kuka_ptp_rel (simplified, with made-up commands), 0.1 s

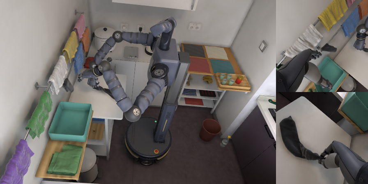R joints 91 4 -139 60 -40 39 122, 573 -49 65, -1 -34 -94, 4 94 -34, 0, tips 12 40 125, 17 52 126, 7 45 63, -10 43 56, -22 42 51. L joints 74 63 -42 113 77 -86 24, 525 279 443, 8 -2 -100, -94 32 -8, 96, tips 15 12 123, 21 -106 124, 4 -106 125, -13 -107 122, -28 -103 103. Torso joints 847. Base. Camera 257 1202 1370, -4 -69 -73, -99 -4 9

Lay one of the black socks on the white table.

R: PTP_REL {A1 -2.13, A2 -0.72, A3 1.58, A4 -3.65, A5 -2.05, A6 1.83, A7 -0.26}
R: GRIP(0.2)
